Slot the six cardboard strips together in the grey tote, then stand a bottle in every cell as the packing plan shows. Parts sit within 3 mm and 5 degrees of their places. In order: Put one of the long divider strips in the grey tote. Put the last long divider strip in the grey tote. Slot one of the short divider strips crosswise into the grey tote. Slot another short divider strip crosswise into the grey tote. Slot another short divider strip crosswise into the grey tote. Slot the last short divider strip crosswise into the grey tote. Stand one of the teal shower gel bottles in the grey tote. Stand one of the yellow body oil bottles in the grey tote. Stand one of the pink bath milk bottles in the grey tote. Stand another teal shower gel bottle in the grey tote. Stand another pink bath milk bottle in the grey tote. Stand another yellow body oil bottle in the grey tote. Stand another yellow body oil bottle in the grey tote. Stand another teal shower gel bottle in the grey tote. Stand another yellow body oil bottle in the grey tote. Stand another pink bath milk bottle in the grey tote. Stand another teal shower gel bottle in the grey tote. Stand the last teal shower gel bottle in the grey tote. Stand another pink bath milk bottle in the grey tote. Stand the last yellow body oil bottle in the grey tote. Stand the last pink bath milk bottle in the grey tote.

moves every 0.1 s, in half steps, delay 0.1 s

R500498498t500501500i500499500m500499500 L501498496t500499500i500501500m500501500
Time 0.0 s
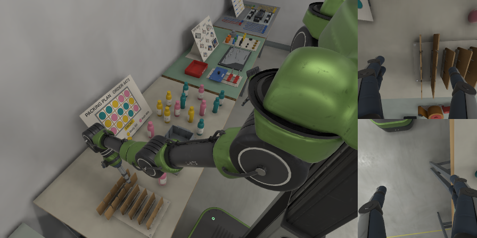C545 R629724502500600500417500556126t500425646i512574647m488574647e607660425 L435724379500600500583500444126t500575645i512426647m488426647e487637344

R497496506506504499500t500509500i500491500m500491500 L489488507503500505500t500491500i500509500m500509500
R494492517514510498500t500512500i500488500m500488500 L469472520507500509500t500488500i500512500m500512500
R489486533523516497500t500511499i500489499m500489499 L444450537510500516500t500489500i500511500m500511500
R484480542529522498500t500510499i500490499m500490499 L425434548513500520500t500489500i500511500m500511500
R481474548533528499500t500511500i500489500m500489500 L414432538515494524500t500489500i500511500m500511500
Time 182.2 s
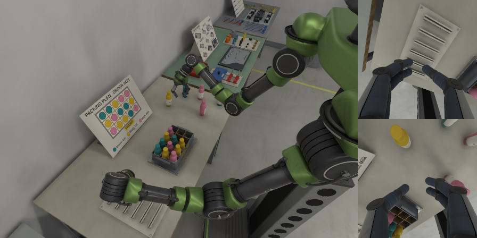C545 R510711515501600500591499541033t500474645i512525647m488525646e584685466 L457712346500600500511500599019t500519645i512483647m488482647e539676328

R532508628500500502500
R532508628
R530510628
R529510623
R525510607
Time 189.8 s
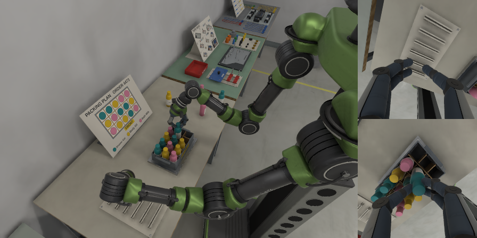C545 R505711445502600502591498541015t500484644i512516647m488516646e597693439 L457712346500600500511500599019t500519645i512483647m488482647e539676328

R502570500500500500500
R502544500
hold
hold
hold
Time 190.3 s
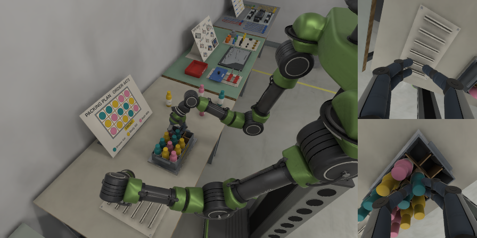C545 R505724445502600502591497541015t500484644i512516647m488516646e602694438 L457712346500600500511500599019t500519645i512483647m488482647e539676328

hold
R502502500t500509497i500490497m500491497
Rt500503499i500497499m500497499
Rt500499500i500501500m500501500
Rt500498500i500502500m500502500
Rt500497500i500503500m500503500
Rt500496500i500504500m500504500
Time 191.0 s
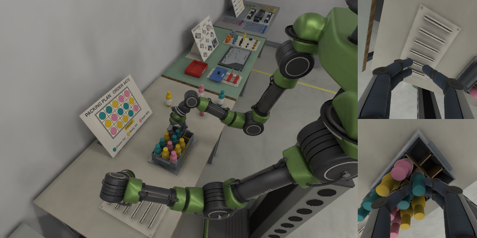C545 R505725445502600502591498541019t500482645i512519647m488518646e602694438 L457712346500600500511500599019t500519645i512483647m488482647e539676328

Rt500495500i500505500m500505500
hold
Rt500497501
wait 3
R502494500t500499500m500501500
R502470500
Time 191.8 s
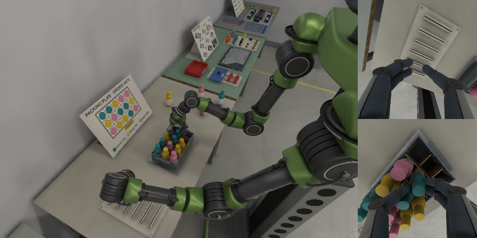C545 R505725445502600502591497541031t500476646i512524647m488523646e602694438 L457712346500600500511500599019t500519645i512483647m488482647e539676328

R504440503t500499500i500501500m500502500
R507410507500502500500t500499500m500501500
R518398519
R540422546500506500500
R562460575500510500500
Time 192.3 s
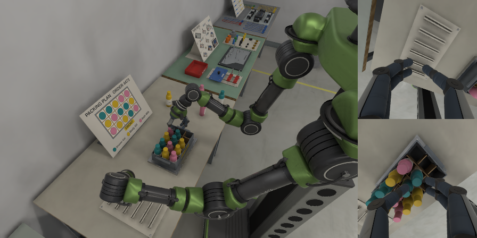C545 R506712447501600502592498540033t500474646i512525647m488525646e598694439 L457712346500600500511500599019t500519645i512483647m488482647e539676328

R579492596500512500500
R584504603500514500500
R584506603500512500500
R583508601500512500500
R583508601500512500500
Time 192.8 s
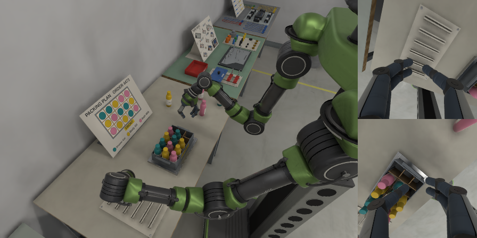C545 R521708465501600502595499532033t500474646i512525647m488525646e606695440 L457712346500600500511500599019t500519645i512483647m488482647e539676328

R582508603500514500500
R584508603500514500500
R584508603500514498500
R585508601500512498500
R583508601500512498500
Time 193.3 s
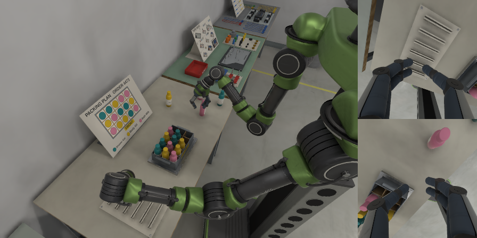C545 R539710488500600501597500523033t500474646i512525647m488525646e611695439 L457712346500600500511500599019t500519645i512483647m488482647e539676328

R582508603502512500500
R582508603502514500500
R584508603500514500500
R585508601500514500500
R584508603500512500500
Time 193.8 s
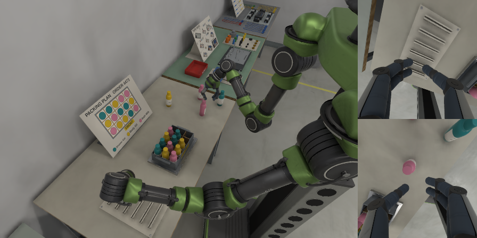C545 R557712510500600500599500513033t500474646i512525647m488525646e610695444 L457712346500600500511500599019t500519645i512483647m488482647e539676328

R583510601502512500500
R582510603502512498500
R581512598502512498500
R571510585500512498500
R555508566500510500500
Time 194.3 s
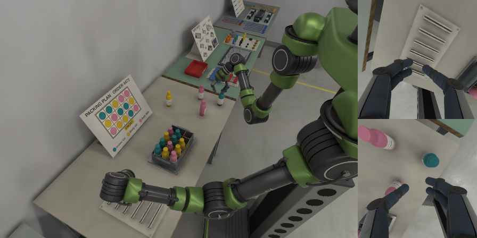C545 R575714532500600500600500504033t500474646i512525647m488525646e610693455 L457712346500600500511500599019t500519645i512483647m488482647e539676328

R535504539
hold
hold
hold
hold
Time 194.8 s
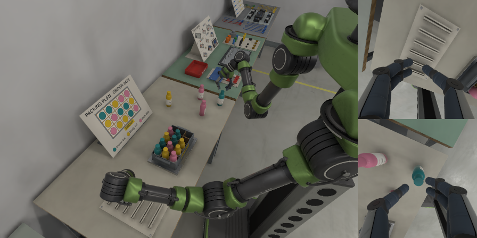C545 R582715541499600500600501500033t500474646i512525647m488525646e611691461 L457712346500600500511500599019t500519645i512483647m488482647e539676328

hold
hold
hold
R501498496
hold
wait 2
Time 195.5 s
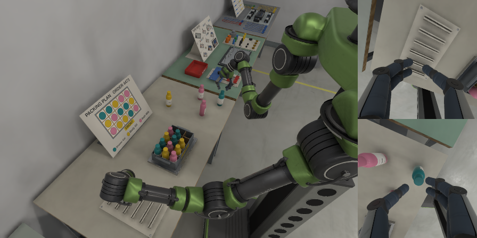C545 R582715541500600500600500500033t500474646i512525647m488525646e611692461 L457712346500600500511500599019t500519645i512483647m488482647e539676328

R502520498t500501499i500499499
R502540498t500503500i500497500m500497500
R504554499t500504499i500496499
R504550499500498500500t500502500i500498500
R502534498t500505499i500496499m500497499
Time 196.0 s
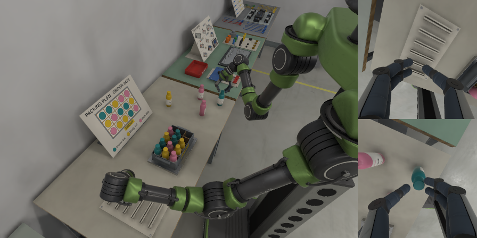C545 R582722541500600500600500499028t500477645i512522646m488522646e611692459 L457712346500600500511500599019t500519645i512483647m488482647e539676328

Rt500500501i500501500m500500501
Ri500501500m500500501
Rt500503501i500497501m500497501
Rt500505500m500494500
Rt500506499i500495500m500494499
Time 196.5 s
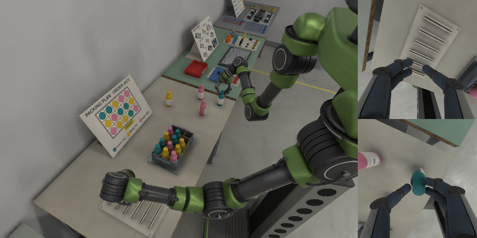C545 R582725541500600500600500500023t500480646i512520647m488520647e611692458 L457712346500600500511500599019t500519645i512483647m488482647e539676328

Rt500506500i500494500m500494500
Rt500501499i500499499m500499499
Rt500506497i500495498m500495498
Rt500512495i500490496m500491496
Rt500516494i500488496m500488496
R502494498t500514494
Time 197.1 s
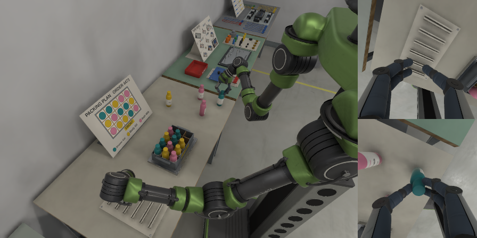C545 R582725541500600500600500500016t500484645i512517647m488516646e611692458 L457712346500600500511500599019t500519645i512483647m488482647e539676328

R499472494i500488496
R492446483m500488496
R474430456500496498500
R458432427500492498500
R443446403500488498500
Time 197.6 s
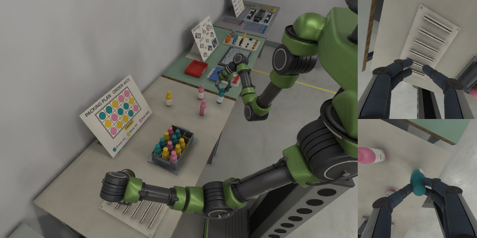C545 R579717537500600500600500501015t500485644i512518647m488516647e611692458 L457712346500600500511500599019t500519645i512483647m488482647e539676328

R438462392500486500500
R435474386500486500500
R437480386498486500500
R435482386498486500500
R435484386498486500500
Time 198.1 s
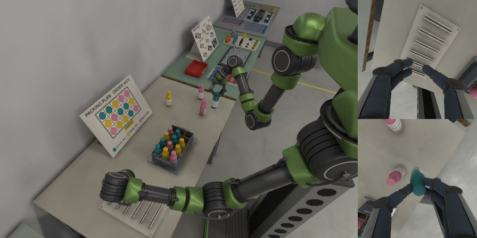C545 R566710514502600501599498511015t500485644i512518647m488516647e611694446 L457712346500600500511500599019t500519645i512483647m488482647e539676328

R435484386498486500500
R435484386500486500500
R435484386500486502500
R435484388500486502500
R435484388498486502500
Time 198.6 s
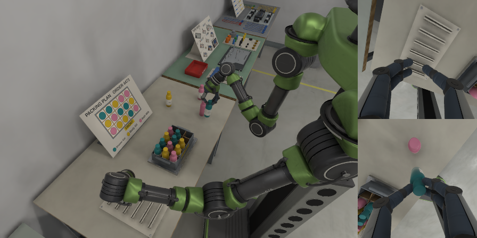C545 R551707489502600501598497522015t500485644i512518647m488516647e614695436 L457712346500600500511500599019t500519645i512483647m488482647e539676328

R435482388498486500500
R435482386498486500500
R433484386498486500500
R431486387500486502500
R429488391500486502500
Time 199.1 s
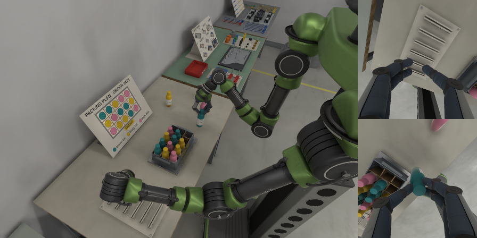C545 R537703465503600501595497532015t500485644i512518647m488516647e616695436 L457712346500600500511500599019t500519645i512483647m488482647e539676328

R424494394500488502500
R421500402498490500500t500512495i500487495m500488495
R425506417498492502500
R438506437498494502500
R461504462
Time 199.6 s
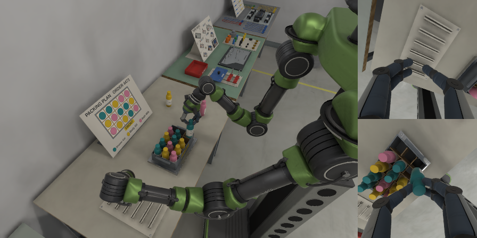C545 R520703443503600502592496540015t500485644i512517646m488516646e607695438 L457712346500600500511500599019t500519645i512483647m488482647e539676328

hold
R497500495
hold
hold
R502498500
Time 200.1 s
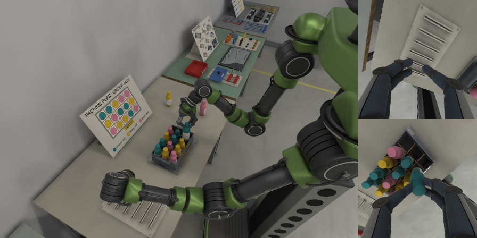C545 R517704440502600501591497541015t500484644i512517646m488516646e604694438 L457712346500600500511500599019t500519645i512483647m488482647e539676328

hold
hold
R504498503
hold
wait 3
R498512500
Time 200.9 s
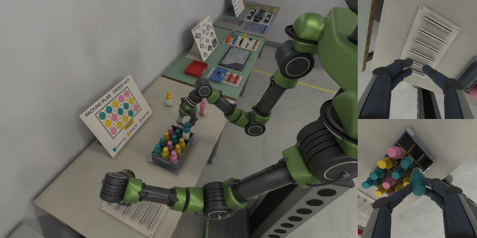C545 R517704440502600501591497541015t500484644i512517646m488516646e604694438 L457712346500600500511500599019t500519645i512483647m488482647e539676328

R496526499500500498500
R498544500
R500556500
R504574501
R504582501
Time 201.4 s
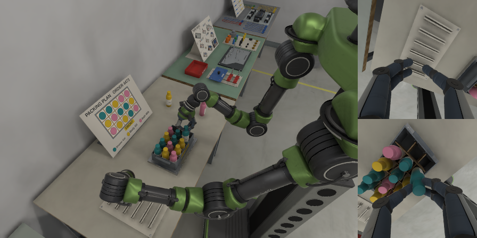C545 R516712440504600501591496541015t500484644i512517646m488516646e606695437 L457712346500600500511500599019t500519645i512483647m488482647e539676328

R504574501
R502554500502500502500
R502530500
hold
hold
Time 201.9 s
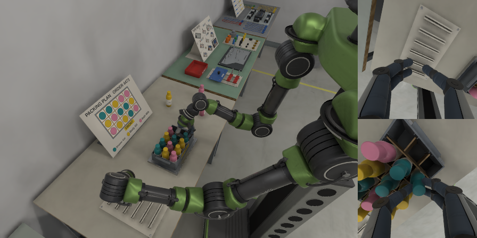C545 R516725440503600502591496541015t500484644i512517646m488516646e612695437 L457712346500600500511500599019t500519645i512483647m488482647e539676328

hold
Rt500506498i500493498m500494498
Rt500501500i500499500m500499500
Rt500499500i500502500m500501500
Rt500498500i500503500m500503500
Rt500496500i500504500m500504500
Rt500494500i500505500m500506500
R502500500i500503500
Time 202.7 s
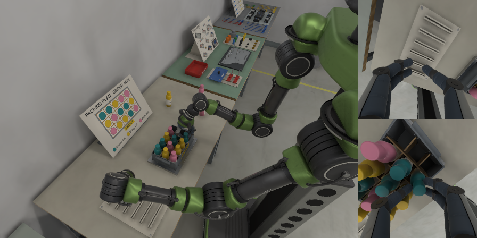C545 R516725440503600502591497541023t500480645i512521647m488520647e613695437 L457712346500600500511500599019t500519645i512483647m488482647e539676328

hold
Rt500498501
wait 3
R502482498t500499500i500501500
R502454498
R503422505t500499500i500501500m500501500
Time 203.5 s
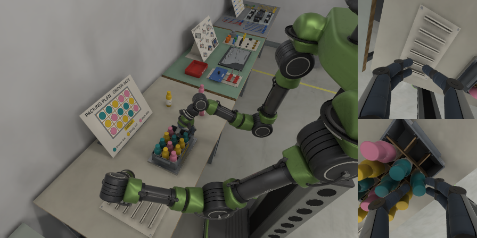C545 R516724440503600502591497541031t500475646i512524647m488524647e613695437 L457712346500600500511500599019t500519645i512483647m488482647e539676328

R508400517i500501500
R520410545m500501500
R535446580498500500500
R549486608
R556508621
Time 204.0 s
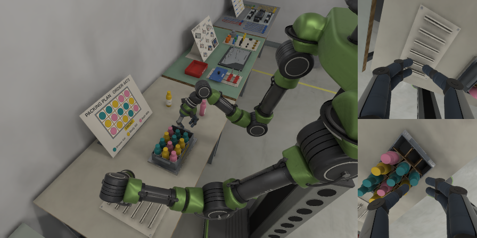C545 R519708447502600502591497541033t500474646i512525647m488525647e607695438 L457712346500600500511500599019t500519645i512483647m488482647e539676328

R557514625500500500500
R555514625
R553514625
R553514623500500500500
R553514623
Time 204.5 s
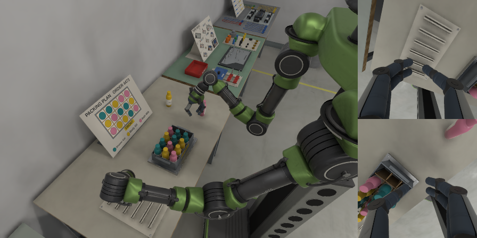C545 R530710473502600500591498541033t500474646i512525647m488525647e610695439 L457712346500600500511500599019t500519645i512483647m488482647e539676328

R555514625500500502500
R555514625
R555514625
R551514612
R543512595
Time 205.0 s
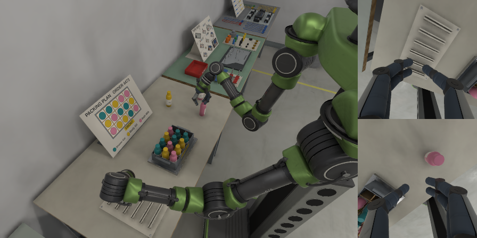C545 R542713500500600500591500541033t500474646i512525647m488525647e606694446 L457712346500600500511500599019t500519645i512483647m488482647e539676328

R531508567
R517504535
hold
R502498500
hold
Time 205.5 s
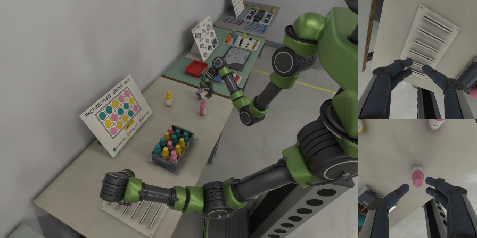C545 R548715514501600500591500541033t500474646i512525647m488525647e604693453 L457712346500600500511500599019t500519645i512483647m488482647e539676328

hold
hold
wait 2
R501498496
hold
hold
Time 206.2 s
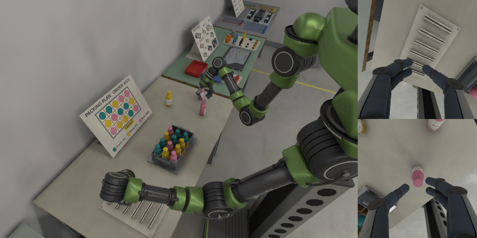C545 R548715514501600500591499541033t500474646i512525647m488525647e604693453 L457712346500600500511500599019t500519645i512483647m488482647e539676328

hold
R503520496500500502500t500501500i500499500m500499500
R505540493
R505554493t500505498i500496499m500497499
R505552495t500502500i500498500m500498500
R502534498t500505499i500496499m500496499
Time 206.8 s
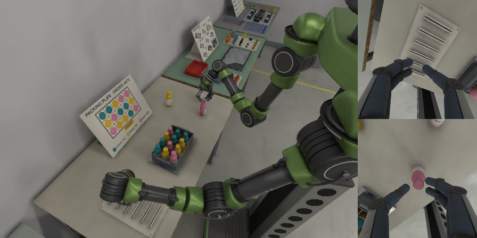C545 R548721513500600500591500541030t500476645i512524647m488524646e606694450 L457712346500600500511500599019t500519645i512483647m488482647e539676328

R502518498t500509497i500494498m500493498
Rt500499500i500500501m500500501
Rt500501501i500498501m500499501
Rt500496502i500502501m500498501
Rm500495500
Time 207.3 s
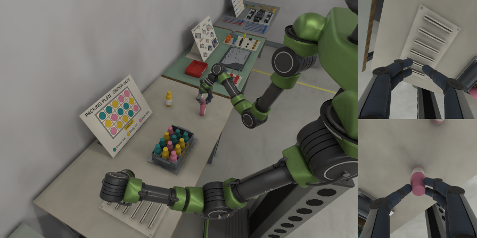C545 R548725513500600500591500541023t500480645i512520647m488520646e607694449 L457712346500600500511500599019t500519645i512483647m488482647e539676328

Rm500495500
Rm500495500
Rm500495500
Rm500495500
Rt500501500i500499500m500499500
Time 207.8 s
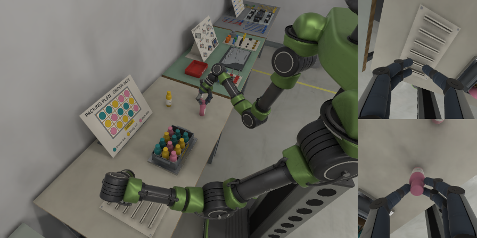C545 R548725513500600500591500541022t500478646i512521647m488514647e607694449 L457712346500600500511500599019t500519645i512483647m488482647e539676328

Rt500506498i500496499m500497498
Rt500508497i500494498m500496497
R500494498m500495498
R497472495t500505499m500494498
R490448486t500506498i500496499m500492497
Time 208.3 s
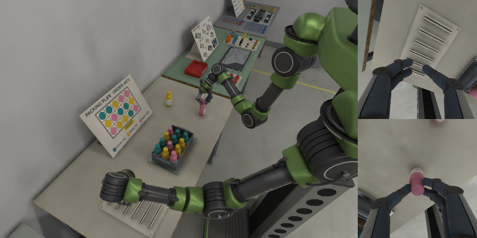C545 R548725513500600500591500541017t500481644i512517645m488514646e607694449 L457712346500600500511500599019t500519645i512483647m488482647e539676328

R473432466t500508498i500495499m500491497
R454428441t500509497i500494498m500490496
R437438420t500510496i500494498m500489496
R428448411500500498500t500512496i500492498m500488496
R425460405i500492497m500487495
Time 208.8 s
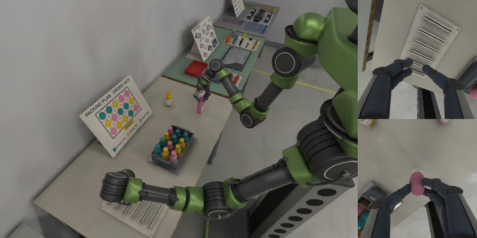C545 R541713505500600500591500541015t500482644i512517645m488513646e604693449 L457712346500600500511500599019t500519645i512483647m488482647e539676328

R425464405t500512496
R425466403500500500500i500491497
R425466405
R423470404500500500500
R420476406500500500500
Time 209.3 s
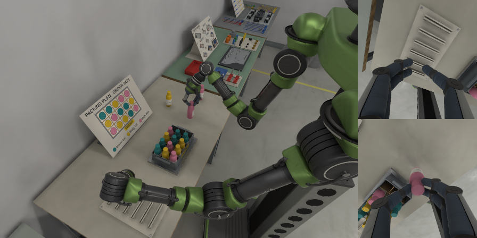C545 R524705484502600501591498541015t500482644i512516645m488513646e599693447 L457712346500600500511500599019t500519645i512483647m488482647e539676328

R416486409
R415496413
R423500429
R439504445
R464502467
